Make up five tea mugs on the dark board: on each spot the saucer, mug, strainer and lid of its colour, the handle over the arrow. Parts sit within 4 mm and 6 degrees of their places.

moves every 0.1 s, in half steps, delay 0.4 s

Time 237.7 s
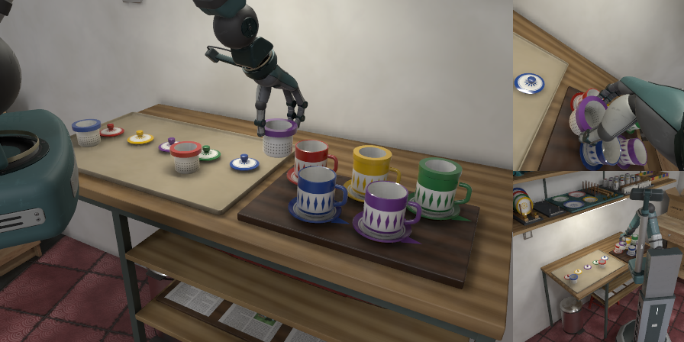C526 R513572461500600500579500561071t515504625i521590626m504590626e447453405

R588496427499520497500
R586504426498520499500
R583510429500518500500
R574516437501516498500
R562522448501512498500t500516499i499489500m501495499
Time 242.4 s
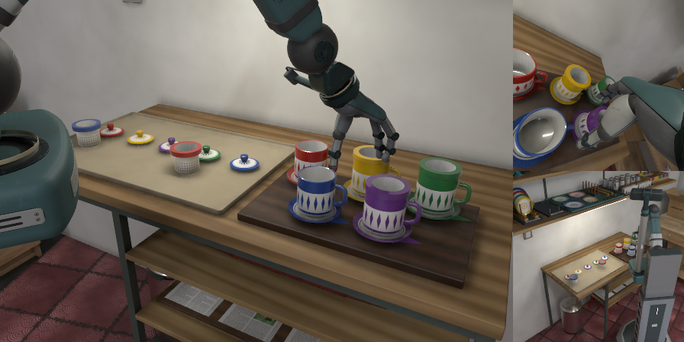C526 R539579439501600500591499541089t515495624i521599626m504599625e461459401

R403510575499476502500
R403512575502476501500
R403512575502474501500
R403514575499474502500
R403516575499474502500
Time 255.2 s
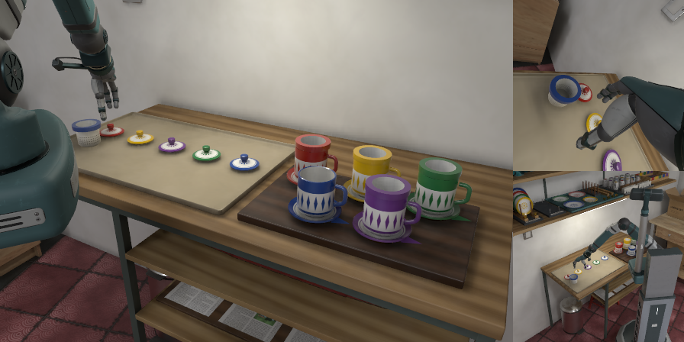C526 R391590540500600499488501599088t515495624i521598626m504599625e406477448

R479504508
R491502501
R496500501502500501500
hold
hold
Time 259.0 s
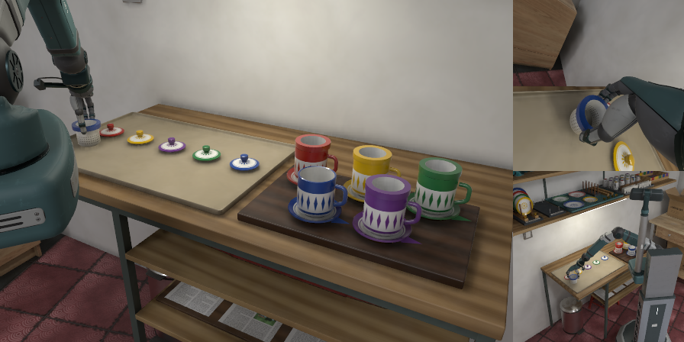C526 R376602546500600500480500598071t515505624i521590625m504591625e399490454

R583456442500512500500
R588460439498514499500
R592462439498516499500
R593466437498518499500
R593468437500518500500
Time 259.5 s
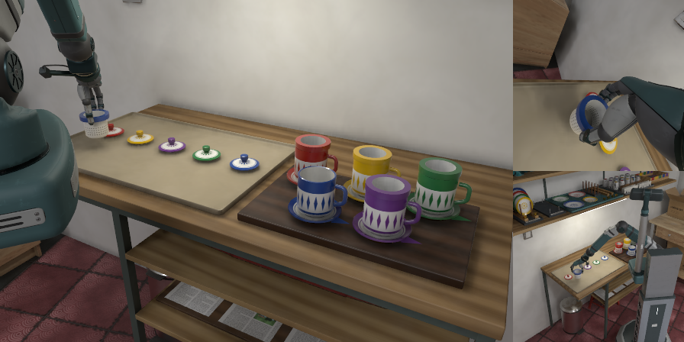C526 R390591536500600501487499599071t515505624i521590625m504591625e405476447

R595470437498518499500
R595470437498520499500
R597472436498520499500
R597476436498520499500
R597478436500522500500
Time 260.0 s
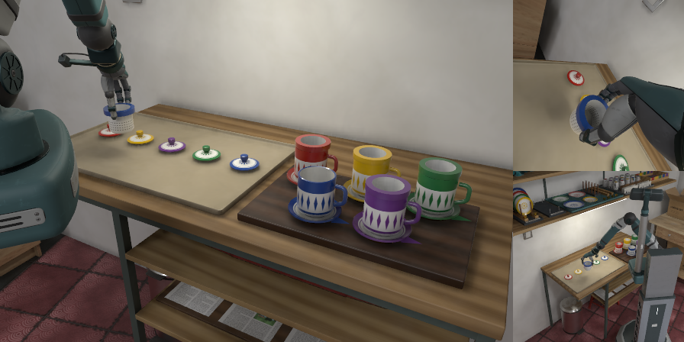C526 R416582518500600500505500600071t515505624i521590625m504591625e415462435

R600478435500524500500
R600480435498524499500
R600482435498524499500
R600482435500526500500
R600484435500526500500
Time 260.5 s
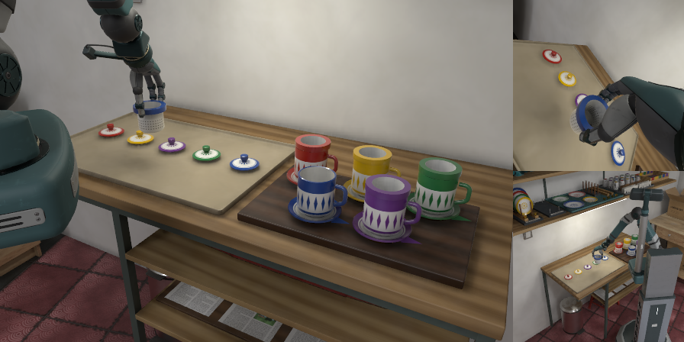C526 R440576502500600501525500597071t515505624i521590625m504591625e423454422

R600488433498526499500
R603488431498528499500
R601490431500528500500
R601490431501528498500
R603494431498528499500
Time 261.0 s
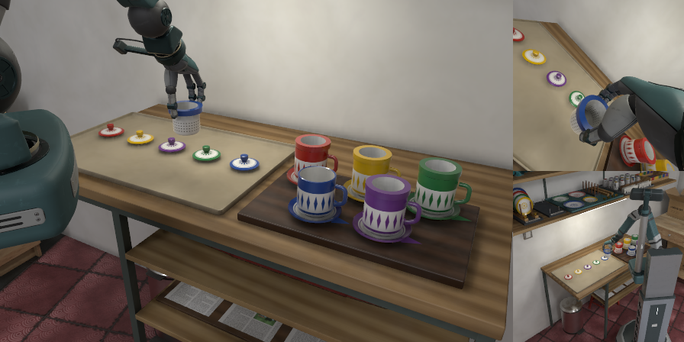C526 R462572487500600500545500589071t515505624i521590625m504591625e429450411

R603496431498528499500
R603498431500528500500
R601498431501528498500
R601500431499526497500
R602504429498526499500t502516499
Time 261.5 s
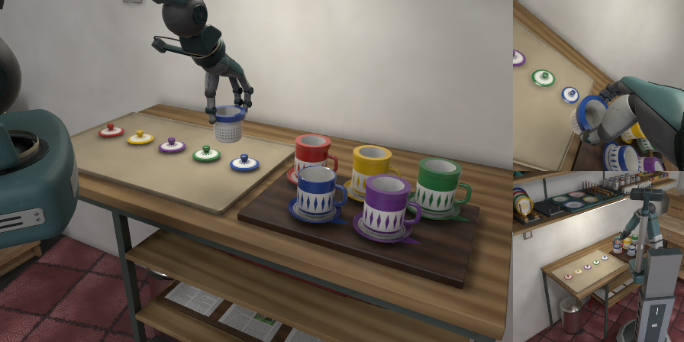C526 R487570470499600500566500575071t515505624i521590625m504591625e435449404

R601506431498526499500
R597508432500524500500
R584510440501520498500
R565512453501516498500
R543510469
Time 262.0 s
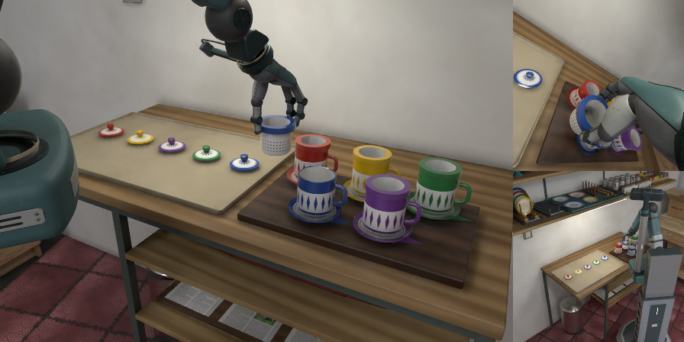C526 R512571454499600500582500557071t516505624i521590625m504591625e444451401

R522506482498504499500
R511502491
R506500495500502500500
hold
R501500498
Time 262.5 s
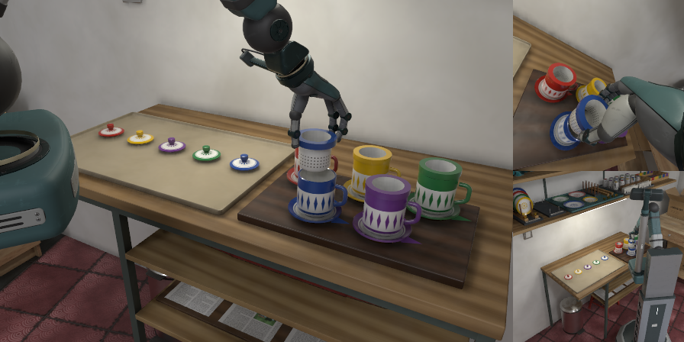C526 R526573444500600500588500547071t516505624i521590625m504591625e452454400

hold
hold
R499510497
R499522497
R501540498t500517500m500493500
R501552498
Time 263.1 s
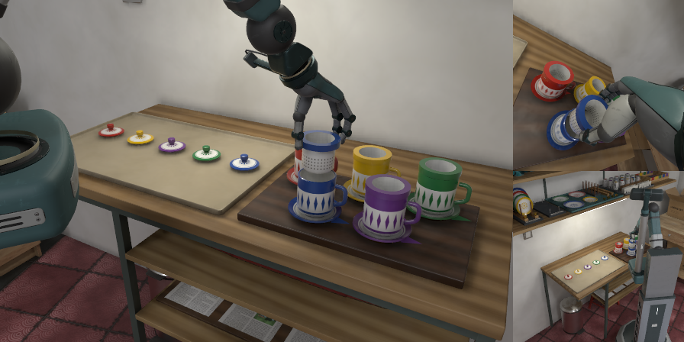C526 R527574443500600500589500546071t516505624i521590625m504591625e452454400

R501554498
R500548500
R500532500
R500518500
R500506500
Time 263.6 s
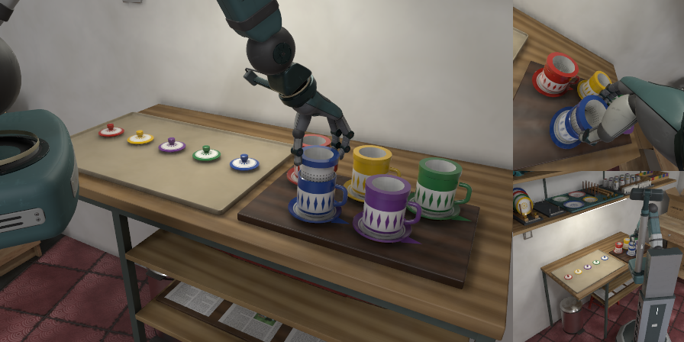C526 R527584443500600500589500546071t516505625i521590625m504591626e459459403

hold
hold
Rt500508500i500495500m500497500
Rt501500500i500499500m500499500
Rt500498500i500502500m500502500
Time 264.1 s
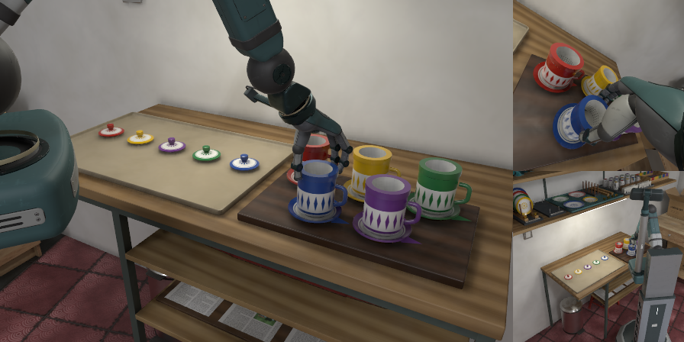C526 R527589443500600500589500546073t516503624i522591625m504591626e462462405

Rt500496500i500504500m500504500
Rt499492500i500508500m500509500
Rt499492500m500507500
Rt499495500i500504500m500503500
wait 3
R500494500
R500482500
R500478500
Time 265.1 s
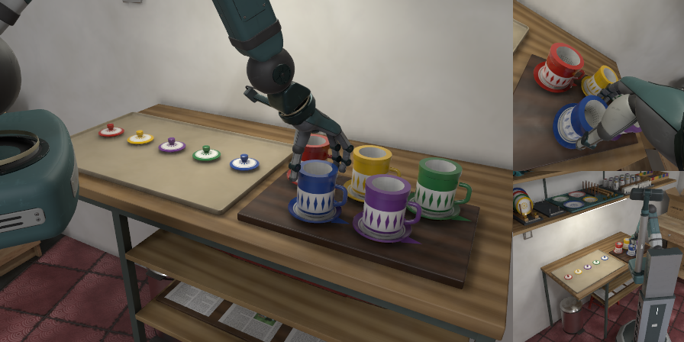C526 R527589443500600500589500546089t515495624i522599625m504598626e462462405

R500482500
R500490500
R500494500
hold
hold
hold
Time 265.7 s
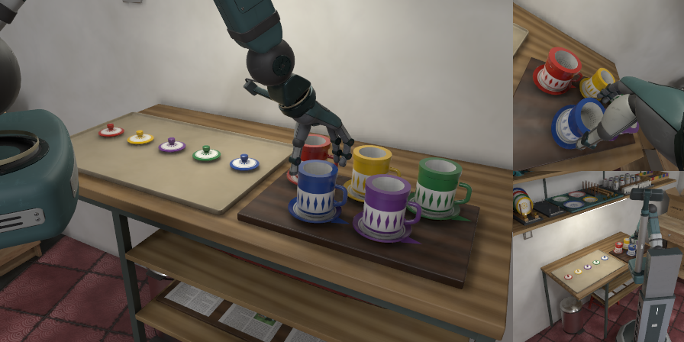C526 R527585443500600500589500546089t515495624i522599625m504598626e459459403

R496488505500498500500t500512500i499488500m500489500
R487476515500496500500
R470472537500490500500i500489500m500489500
R452478559500484500500t500509500i500489500m500488500
R441488576500478500500t500511500i500489500m500488500
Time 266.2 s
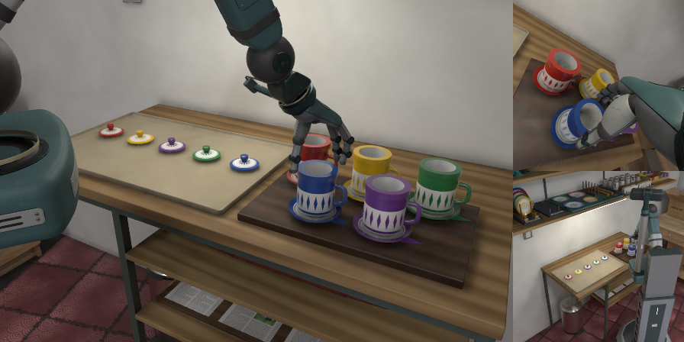C526 R527584443500600500588500547085t515497625i521597626m504597626e459459403

R432496586500476500500t500510500i500489500m500488500
R428502591500474500500t500509500i500488500m500488500
R427508593502476501500t500509500i500494500m500494500
R425514594502476501500t500508500i500494500m500495500
R425518594500474500500t500506499i500495499m500496499
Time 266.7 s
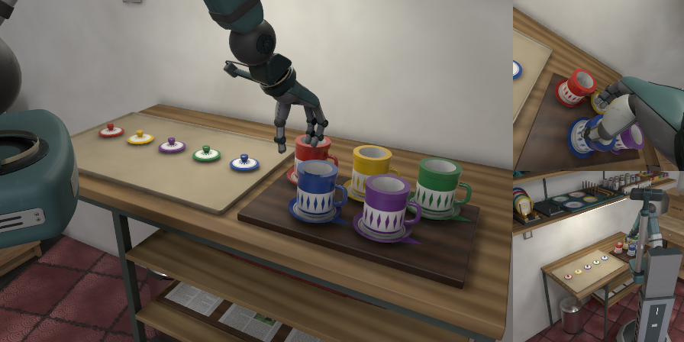C526 R512579460500600500579500562046t515516625i521576626m504576626e451456407

R425524592500474500500t500503500i500498500m500498500
R426526590502476501500t500507499i500495499m500497499
R426528590501478503500t500501500i500501500m500501500
R426530590499478502500
R428534589500478500500t500497500
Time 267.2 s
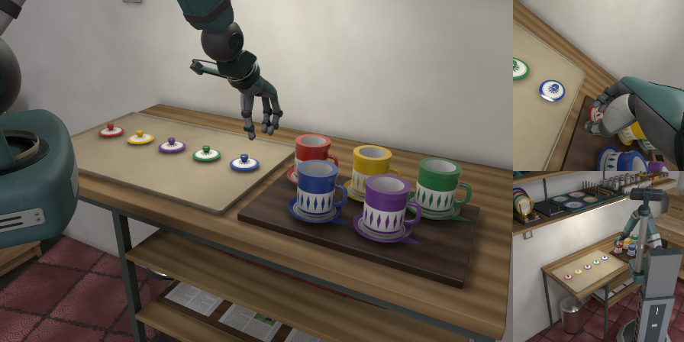C526 R496583481501600500564500577029t515524624i521568625m504568625e447459418

R429536587502480501500t500498500
R430540585502480501500
R433540580502482501500
R443538568502484501500
R454532553502488501500
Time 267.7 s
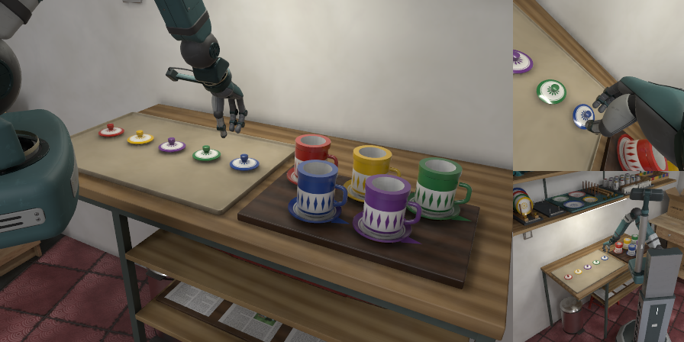C526 R477592504500600499548501588029t515525624i521568625m504569625e443467432

R472522531
R487512515
R494504506500498500500
hold
R497502501
